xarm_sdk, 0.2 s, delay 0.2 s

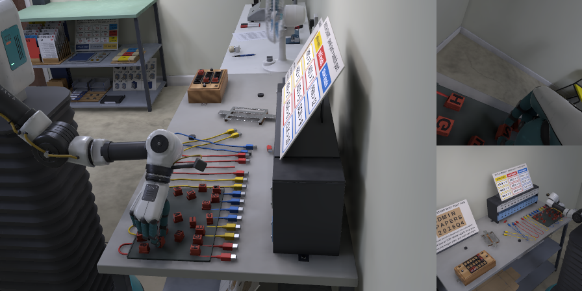R 523 -338 871, 0 0 -100, -23 -97 0, 7, tips 15 31 124, 15 61 125, 7 44 72, -10 40 64, -22 39 58. Base. Camera 815 -1139 1570, -14 87 -48, 99 13 -7
arm.set_servo_cartesian([522.9, -337.7, 871.4, -180.0, 0.2, -13.5])
arm.set_gripper_position(58)
arm.move_thumb(15.1, 30.9, 123.9)
arm.move_index(15.4, 61.2, 125.1)
arm.move_middle(6.6, 43.7, 72.2)
arm.move_ring(-10.1, 40.1, 63.6)
arm.move_little(-21.5, 39.4, 57.7)
base.move(0.0, 0.0, 0.0)

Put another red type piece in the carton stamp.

arm.set_servo_cartesian([517.9, -335.9, 951.8, -180.1, -0.1, -4.9])
arm.set_gripper_position(0)
arm.move_thumb(16.0, 40.7, 122.3)
arm.move_index(16.3, 52.7, 123.5)
arm.move_middle(6.5, 43.8, 67.5)
arm.move_ring(-10.0, 40.0, 59.2)
arm.move_little(-21.0, 39.7, 54.4)
base.move(-0.1, -0.2, 0.0)
